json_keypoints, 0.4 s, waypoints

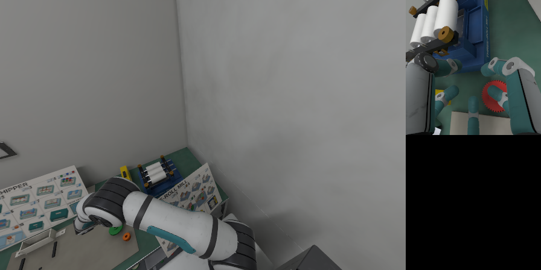R 585 252 103, 37 -71 -60, -23 56 -80, 54, tips 0 -40 145, 31 -10 145, 19 26 145, -19 26 145, -31 -10 145. Base. Camera 15 142 905, 67 -44 -60, -55 -83 0
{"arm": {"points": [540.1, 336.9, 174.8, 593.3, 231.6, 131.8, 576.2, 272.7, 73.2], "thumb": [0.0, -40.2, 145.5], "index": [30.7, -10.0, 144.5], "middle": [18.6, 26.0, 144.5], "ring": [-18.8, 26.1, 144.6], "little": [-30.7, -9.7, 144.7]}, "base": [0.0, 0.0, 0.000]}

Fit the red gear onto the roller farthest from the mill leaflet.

{"arm": {"points": [522.4, 339.1, 137.2, 595.8, 237.8, 116.2, 573.2, 269.7, 43.9], "thumb": [0.0, -39.4, 146.2], "index": [37.6, -11.8, 146.3], "middle": [23.1, 32.2, 146.3], "ring": [-23.2, 31.9, 146.4], "little": [-37.6, -12.4, 146.4]}, "base": [0.0, 0.1, 0.000]}
